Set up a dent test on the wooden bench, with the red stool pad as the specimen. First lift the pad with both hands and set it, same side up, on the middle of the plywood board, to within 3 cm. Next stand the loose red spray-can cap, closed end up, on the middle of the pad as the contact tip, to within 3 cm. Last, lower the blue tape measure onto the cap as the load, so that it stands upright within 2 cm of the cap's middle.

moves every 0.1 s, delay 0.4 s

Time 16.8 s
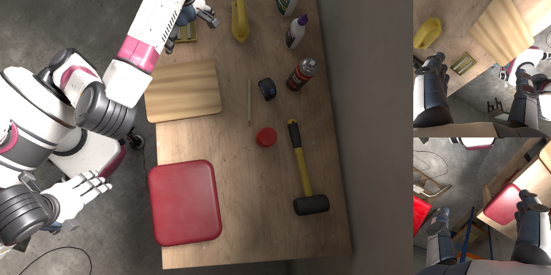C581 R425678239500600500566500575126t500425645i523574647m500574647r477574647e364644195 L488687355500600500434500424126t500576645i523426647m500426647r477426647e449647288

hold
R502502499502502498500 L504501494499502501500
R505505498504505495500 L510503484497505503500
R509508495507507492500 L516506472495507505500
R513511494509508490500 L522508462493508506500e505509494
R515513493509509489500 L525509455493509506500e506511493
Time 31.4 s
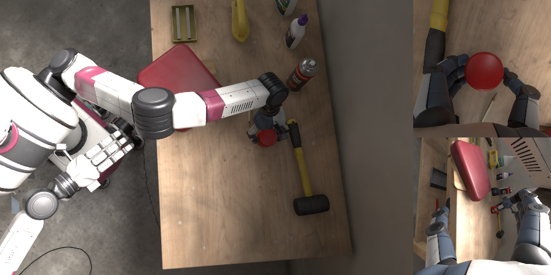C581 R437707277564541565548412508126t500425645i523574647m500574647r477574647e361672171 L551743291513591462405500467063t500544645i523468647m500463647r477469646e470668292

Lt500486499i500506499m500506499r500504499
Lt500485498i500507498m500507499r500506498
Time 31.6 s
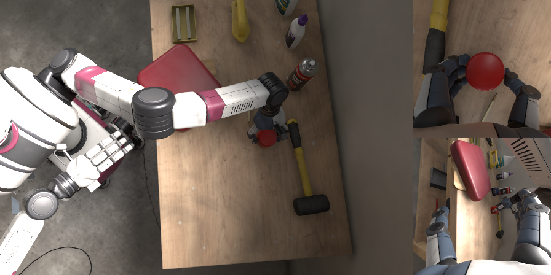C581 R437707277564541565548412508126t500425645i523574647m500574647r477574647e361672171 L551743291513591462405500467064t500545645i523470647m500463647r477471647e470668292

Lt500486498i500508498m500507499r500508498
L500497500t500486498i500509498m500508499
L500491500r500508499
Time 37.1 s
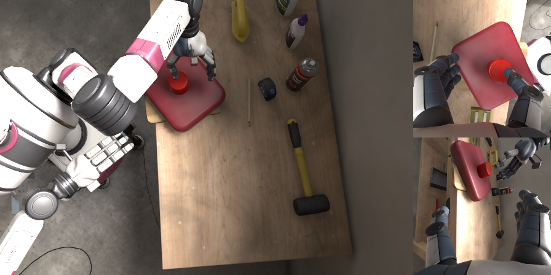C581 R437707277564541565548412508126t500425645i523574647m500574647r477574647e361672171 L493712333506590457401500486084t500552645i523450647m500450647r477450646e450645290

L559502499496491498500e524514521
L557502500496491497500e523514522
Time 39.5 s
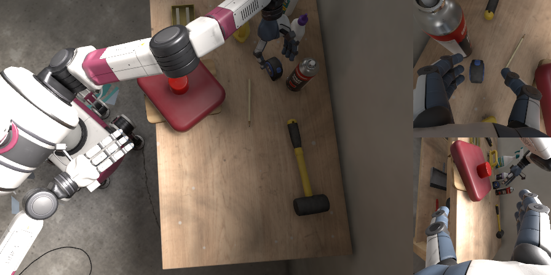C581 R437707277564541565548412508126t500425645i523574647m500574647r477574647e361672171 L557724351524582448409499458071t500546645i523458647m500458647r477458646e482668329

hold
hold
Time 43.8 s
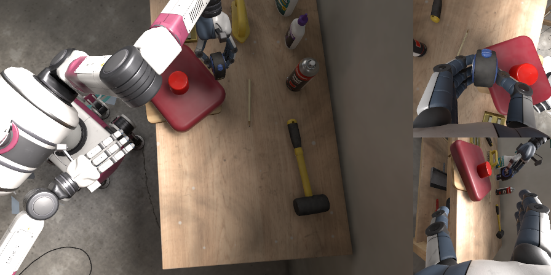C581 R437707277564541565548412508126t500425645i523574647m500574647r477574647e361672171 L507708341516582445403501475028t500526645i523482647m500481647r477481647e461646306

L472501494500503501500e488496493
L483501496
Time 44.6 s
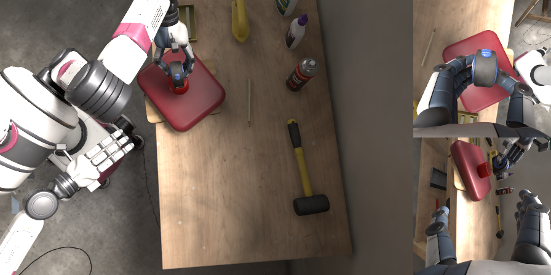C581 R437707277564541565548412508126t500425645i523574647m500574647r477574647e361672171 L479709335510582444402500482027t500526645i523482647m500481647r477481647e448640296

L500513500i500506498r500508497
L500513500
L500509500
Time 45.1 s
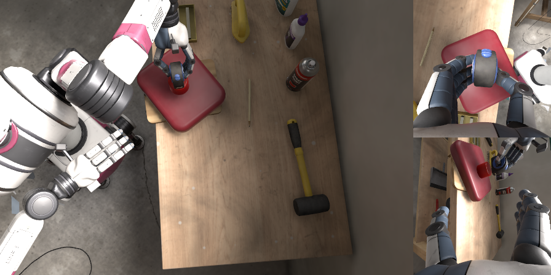C581 R437707277564541565548412508126t500425645i523574647m500574647r477574647e361672171 L479711335510582444402500482027t500526645i523482647m500481647r477481647e448641296

L500501500
hold
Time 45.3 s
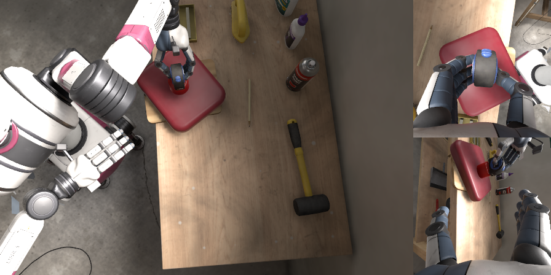C581 R437707277564541565548412508126t500425645i523574647m500574647r477574647e361672171 L479714335510582443402500482027t500526645i523482647m500481647r477481646e449641296

hold
L500499500
hold
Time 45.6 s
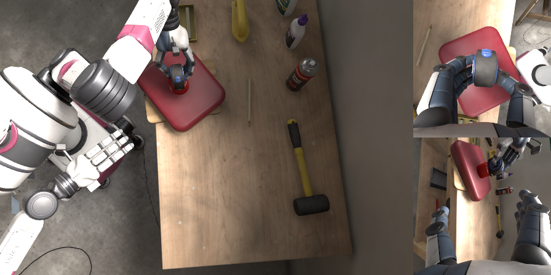C581 R437707277564541565548412508126t500425645i523574647m500574647r477574647e361672171 L479714335510582443402500482027t500527645i523482646m500482647r477481646e450641296

hold
hold
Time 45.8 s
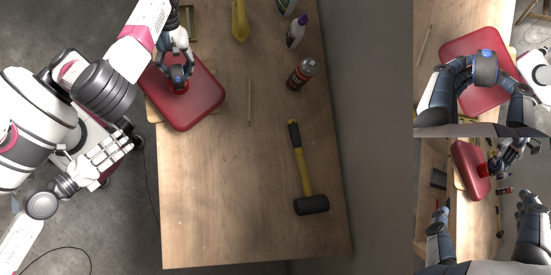C581 R437707277564541565548412508126t500425645i523574647m500574647r477574647e361672171 L479714335510582444402500482027t500527645i523482646m500482647r477481646e450641296

L500500500t500493498i500503499m500504499r500505499
Lt500499500i500501500m500501500r500501500
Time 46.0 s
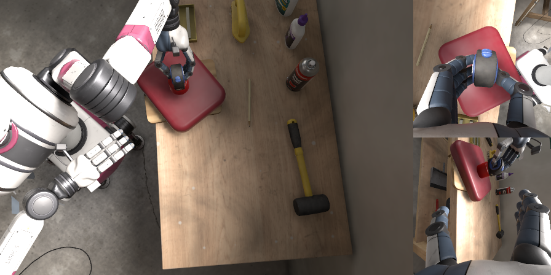C581 R437707277564541565548412508126t500425645i523574647m500574647r477574647e361672171 L479714335510582444402500482027t500527645i523482646m500482647r477481646e450641296

Lt500501500i500499500m500499500r500499500
Lt500502500i500497500m500497500r500497500
Lt500503500i500496500m500496500r500496500
Lt500506500i500491500m500491500r500491500
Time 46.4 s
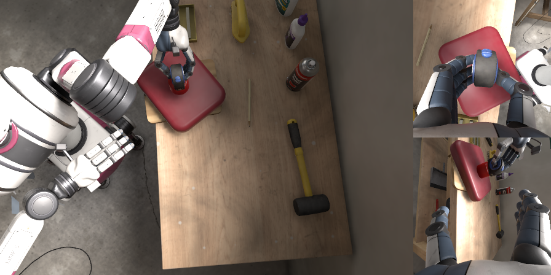C581 R437707277564541565548412508126t500425645i523574647m500574647r477574647e361672171 L479714335510582444402500482028t500527645i523482646m500482647r477481646e450641296

Lt500514500i500482500m500482500r500483500
Lt500512500
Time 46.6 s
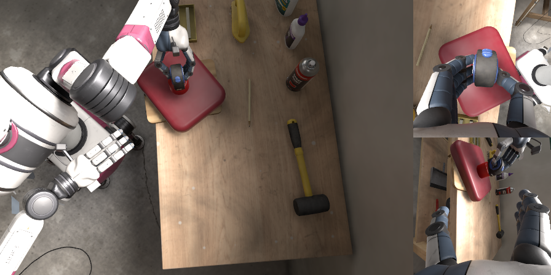C581 R437707277564541565548412508126t500425645i523574647m500574647r477574647e361672171 L479714335510582444402500482030t500528645i523481647m500481647r477480647e450641296

Lt500507500r500489500
Li500495500
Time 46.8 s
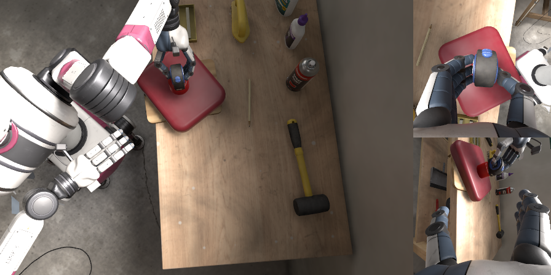C581 R437707277564541565548412508126t500425645i523574647m500574647r477574647e361672171 L479714335510582444402500482034t500530645i523479647m500478647r477478647e450641296

hold
hold
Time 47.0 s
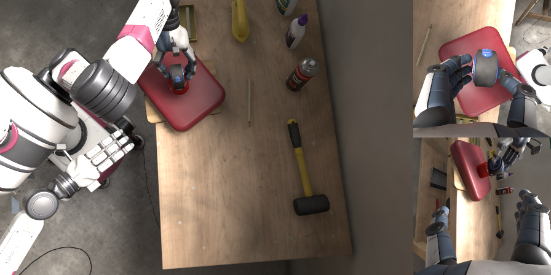C581 R437707277564541565548412508126t500425645i523574647m500574647r477574647e361672171 L479714335510582444402500482050t500536645i523469647m500469647r477469647e450641296

L500498500
L500494500
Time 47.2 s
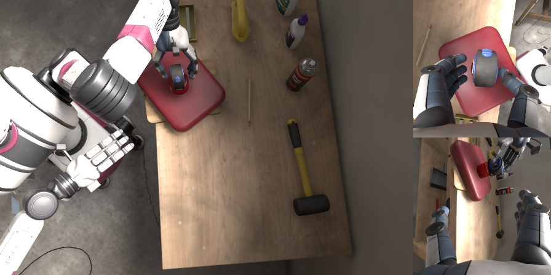C581 R437707277564541565548412508126t500425645i523574647m500574647r477574647e361672171 L479714335510582444402500482061t500540645i523463647m500462647r477463647e450641296

L500487500
L500478500
L501471504e491493502
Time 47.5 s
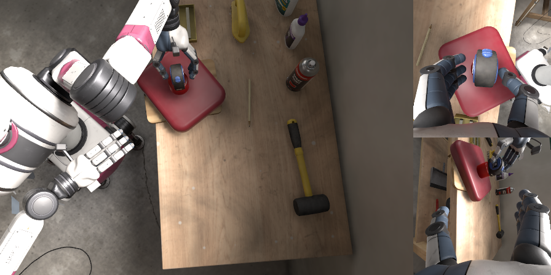C581 R437707277564541565548412508126t500425645i523574647m500574647r477574647e361672171 L479714335510582443402500482061t500540645i523462647m500462647r477461647e450641296

L503468515e496491512
L506473528e504490525
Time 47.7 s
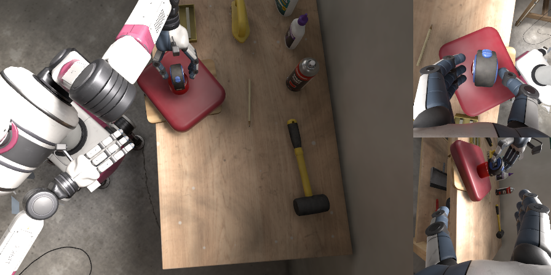C581 R437707277564541565548412508126t500425645i523574647m500574647r477574647e361672171 L479713335510582443402500482061t500540645i523462647m500461647r477461647e449641296

L509485541e513491539
L511495549e518494546
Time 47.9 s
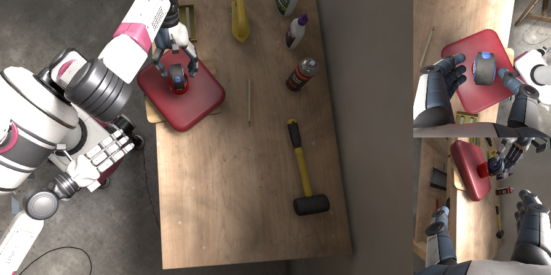C581 R437707277564541565548412508126t500425645i523574647m500574647r477574647e361672171 L479709335510582444402500482061t500540645i523462647m500461647r477461647e447640296

L512500552e519497549
L511501550e517500548
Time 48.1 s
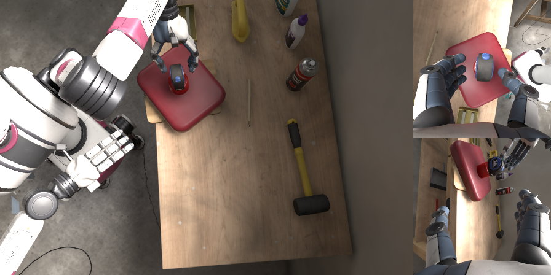C581 R437707277564541565548412508126t500425645i523574647m500574647r477574647e361672171 L480702337510582444402500482061t500540645i523462647m500461647r477461647e446638298

L510501547e517505544
L509501542e516509536
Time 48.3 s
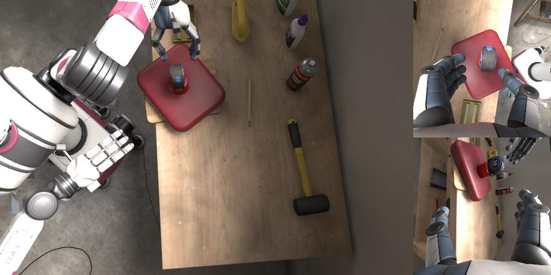C581 R437707277564541565548412508126t500425645i523574647m500574647r477574647e361672171 L481698345510582444402500482061t500540645i523462647m500461647r477461647e448636305

L507501532e514509527
L505500521e509507517
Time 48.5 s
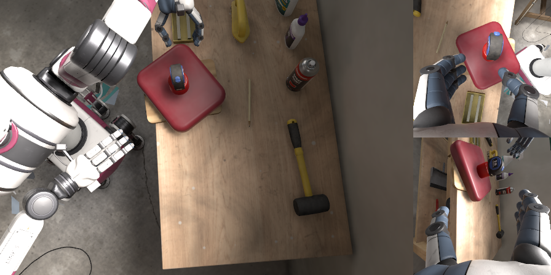C581 R437707277564541565548412508126t500425645i523574647m500574647r477574647e361672171 L484698356510582443402499483061t500540645i523462647m500461647r477461647e452635316

hold
L501500502
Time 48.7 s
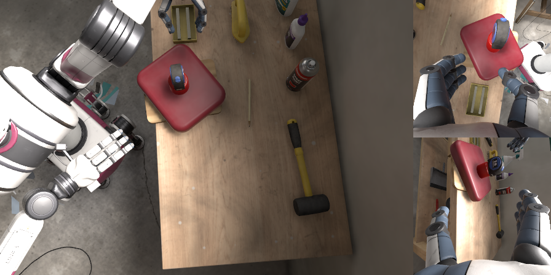C581 R437707277564541565548412508126t500425645i523574647m500574647r477574647e361672171 L486698366510582443402499482061t500540645i523462647m500461647r477461647e455636325

hold
hold
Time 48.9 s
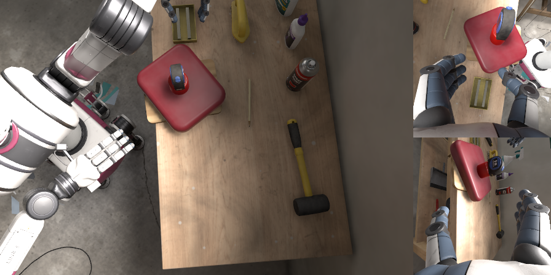C581 R437708277564541565548412508126t500425645i523574647m500574647r477574647e361672171 L488698374510582443402499483061t500540645i523462647m500461647r477461647e458638332

hold
hold
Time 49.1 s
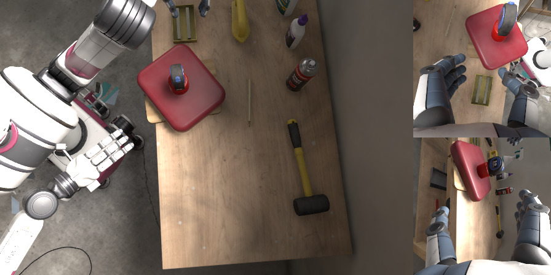C581 R437707278564541565548412508126t500425645i523574647m500574647r477574647e361672171 L488698376510582443402500482061t500540645i523462647m500461647r477461647e459639334

hold
hold
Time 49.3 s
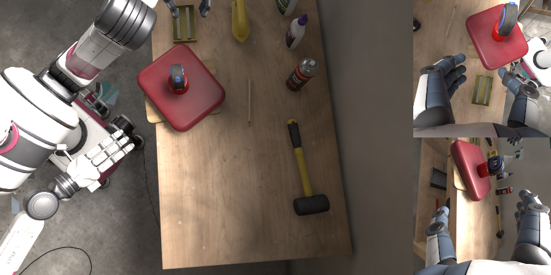C581 R437707277564541565548412508126t500425645i523574647m500574647r477574647e361672171 L488698376510582444402500482061t500540645i523462647m500461647r477461647e459639334

hold
hold
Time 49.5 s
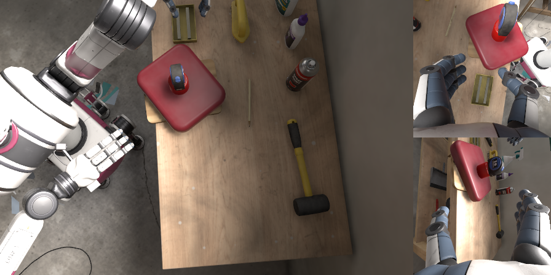C581 R437707278564541565548412508126t500425645i523574647m500574647r477574647e361672171 L488698376510582443402500482061t500540645i523462647m500461647r477461647e459639334

hold
hold
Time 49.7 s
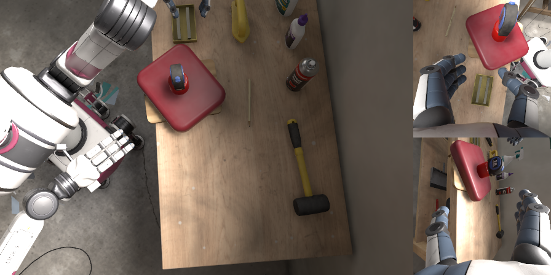C581 R437707277564541565548412508126t500425645i523574647m500574647r477574647e361672171 L488698376510582444402500482061t500540645i523462647m500461647r477461647e459639334

hold
hold
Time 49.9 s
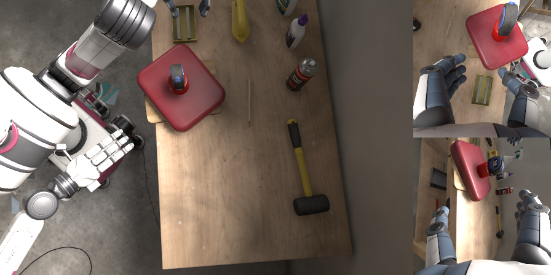C581 R437707277564541565548412508126t500425645i523574647m500574647r477574647e361672171 L488698376510582443402500482061t500540645i523462647m500461647r477461647e459639334

hold
hold
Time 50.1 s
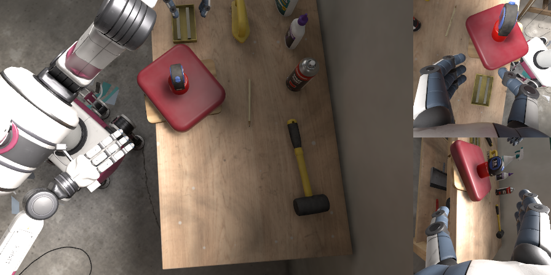C581 R437707277564541565548412508126t500425645i523574647m500574647r477574647e361672171 L488698376510582444402500482061t500540645i523462647m500461647r477461647e459639334

hold
hold
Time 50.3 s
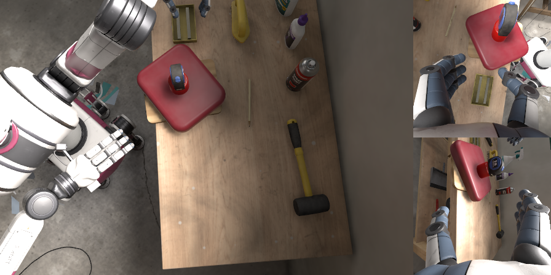C581 R437707277564541565548412508126t500425645i523574647m500574647r477574647e361672171 L488698376510582444402500482061t500540645i523462647m500461647r477461647e459639334

done
